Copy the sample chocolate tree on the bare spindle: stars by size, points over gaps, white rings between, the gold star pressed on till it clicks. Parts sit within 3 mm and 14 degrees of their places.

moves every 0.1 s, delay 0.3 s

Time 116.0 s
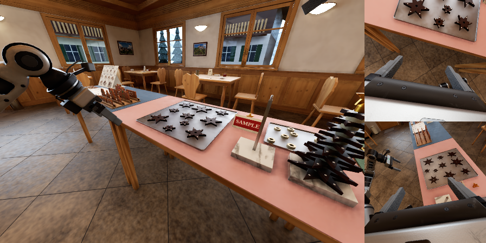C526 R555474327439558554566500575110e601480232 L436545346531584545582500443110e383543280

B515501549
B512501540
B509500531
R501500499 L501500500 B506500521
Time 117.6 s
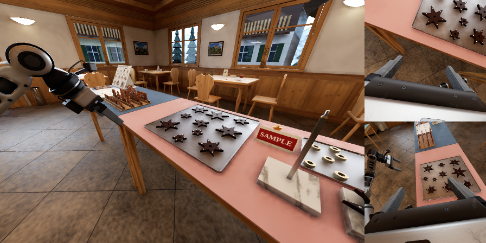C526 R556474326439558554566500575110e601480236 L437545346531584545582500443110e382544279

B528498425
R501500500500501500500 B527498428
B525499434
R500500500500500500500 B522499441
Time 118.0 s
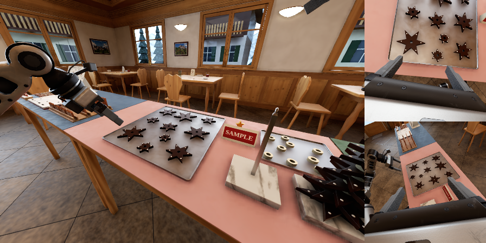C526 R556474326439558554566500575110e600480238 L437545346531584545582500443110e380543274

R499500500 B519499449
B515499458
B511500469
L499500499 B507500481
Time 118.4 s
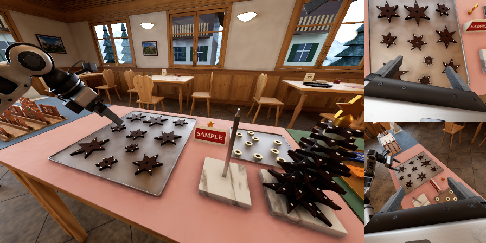C526 R556474326439557554567500575110e601480236 L437545346531584545582500443110e382543279

R498500500
L499500499
hold
hold
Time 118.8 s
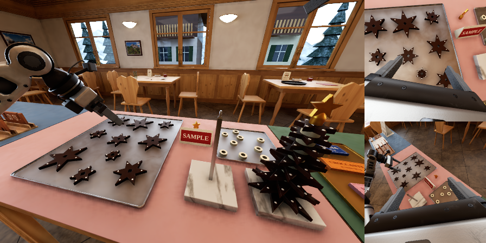C526 R556474326439557554567500575110e601480236 L437545346531584545582500443110e382543279

hold
hold
R503509503500501500460 L499503506500500500464
R506520506499502500460e513512502 L498507514
R512534511498506499460e519519503 L497511524500501500500
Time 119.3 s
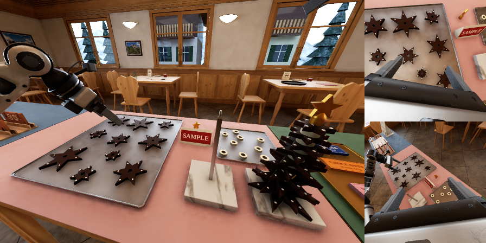C526 R555474327439558554567500575110e601480236 L436545346531584545582500443110e382543279

R516543514498510497461e521523502 L496514532500502500500
R517548515497512497500e520524503 L495516538500503500500
R519549516497513497500e518523503 L494517541500503500500
R520549516497513497500 L493518542500503500500
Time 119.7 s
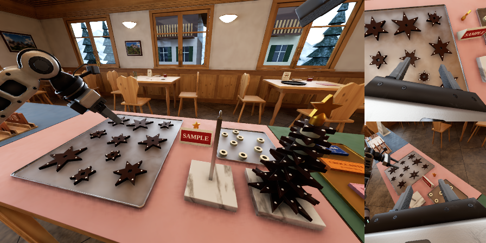C526 R559485330444559557571500570051e608487237 L435548354532584544581500442074e385546283

R520548515496513498500 L492518542501503500500
R521549514496513498500e509515502 L493518542501503501500
R521550513496513498500e508513503 L494518541501503501500
R521550513496513498500e506512505 L497517536501503500500
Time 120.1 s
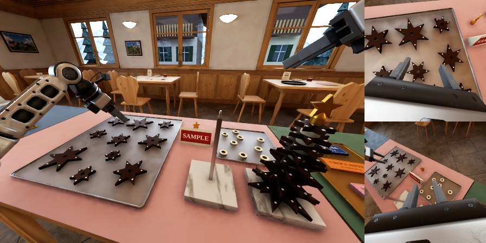C526 R567507337458564564584500555035e614495238 L432556371534584542578499438074e393549293

R519549512496513498500e505513507 L499516529501502500500
R518551511496513498500e506517510 L501514519
R517550511496513499500e505518512 L502509511
R515550511496513499500e502516514 L500505505
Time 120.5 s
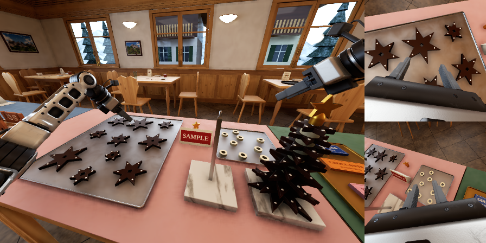C526 R576529343473569567593500537035e617502240 L430564388536584540575500434074e404548301

R513551512496513499500e500515517 L500502502500500500500
R510547513496512499500e498514519 L500500500
R508540513497510499500
R505528511498507500500
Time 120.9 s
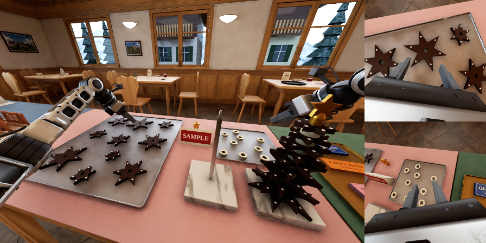C526 R583551348488574566598500518035e619509247 L431567392536584541575500433074e406548303

R502517508
R500508505500501500500
hold
hold
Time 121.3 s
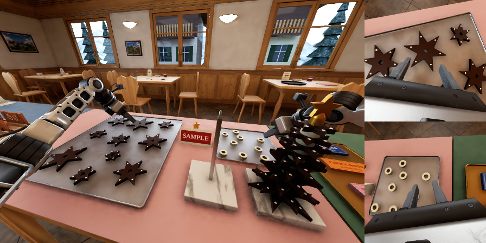C526 R586567353496577564600500505035e617513254 L431568392536584541575500433074e406548303

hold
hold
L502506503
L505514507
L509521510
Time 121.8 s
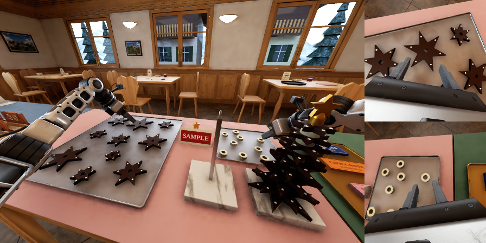C526 R586568354497577564600500505035e616513254 L431568392536584541575500433074e406548303

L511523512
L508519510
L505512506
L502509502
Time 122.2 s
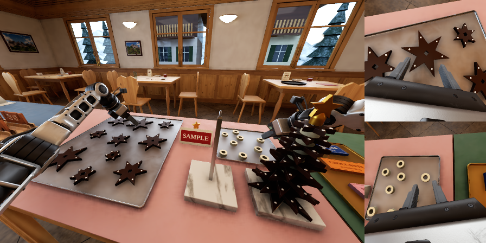C526 R586568354497577564600500505035e616513254 L434575396536584540575500433074e410550305

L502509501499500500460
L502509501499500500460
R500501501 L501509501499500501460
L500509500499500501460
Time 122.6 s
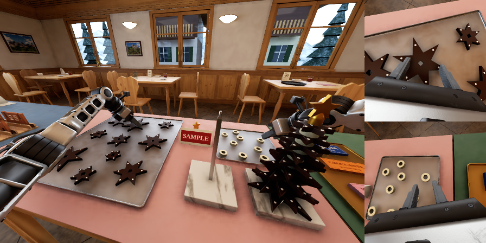C526 R586568355497576564600500505035e616513254 L435577398536583542575501433074e411550306

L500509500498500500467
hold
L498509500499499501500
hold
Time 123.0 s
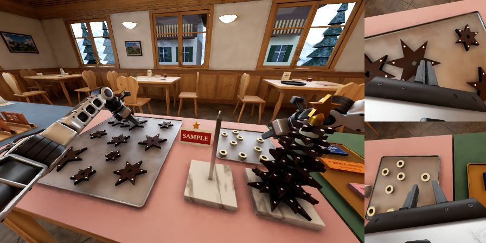C526 R586568354497576564600500505035e616513254 L436577398537583542575500433000e412550306

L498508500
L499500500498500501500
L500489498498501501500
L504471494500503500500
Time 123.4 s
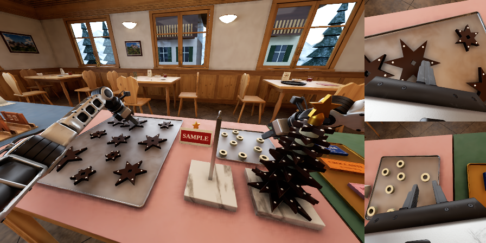C526 R586568354497576564600500505035e616513254 L436577398537583542575501434000e411551306

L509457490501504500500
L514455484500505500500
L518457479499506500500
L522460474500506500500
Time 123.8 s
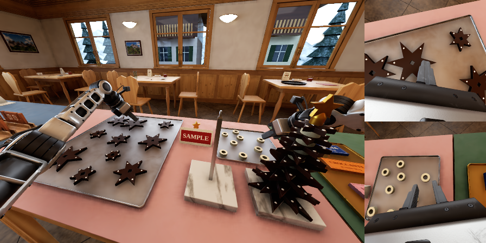C526 R586568354497577564600500505035e616513254 L438566396538584540572500431000e412546307

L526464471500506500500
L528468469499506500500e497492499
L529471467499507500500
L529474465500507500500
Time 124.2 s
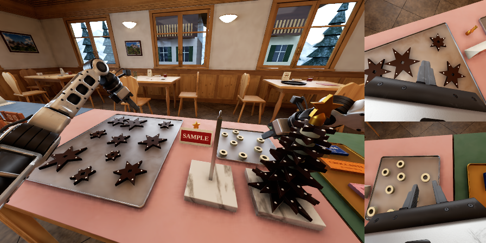C526 R586568354497577564600500505035e616513254 L446550386540584537567501426000e411543306

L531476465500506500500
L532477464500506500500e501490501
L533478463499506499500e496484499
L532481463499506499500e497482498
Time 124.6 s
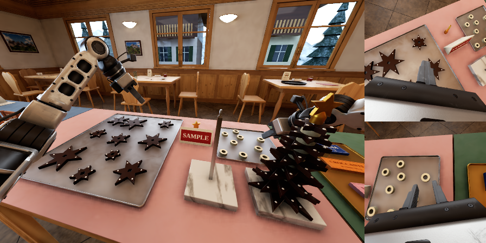C526 R586568354497577564600500505035e616513254 L460536370543584533559501419000e410539307

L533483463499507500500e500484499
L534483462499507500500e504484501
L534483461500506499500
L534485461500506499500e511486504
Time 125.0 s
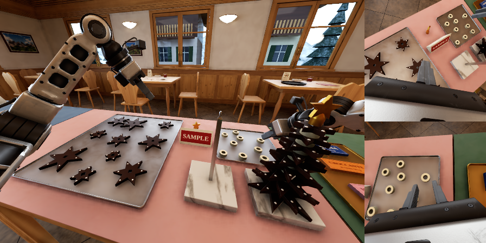C526 R586568354497577564600500505035e616513254 L473528356546584529552501415000e409534306

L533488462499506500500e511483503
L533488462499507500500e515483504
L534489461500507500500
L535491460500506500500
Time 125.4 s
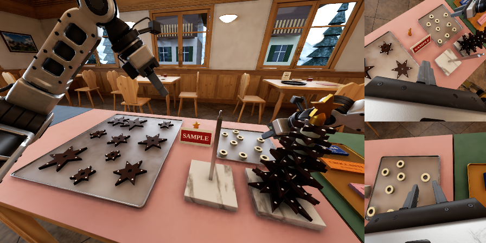C526 R586568354497577564600500505035e616513254 L490521337549584524543501410000e414525308

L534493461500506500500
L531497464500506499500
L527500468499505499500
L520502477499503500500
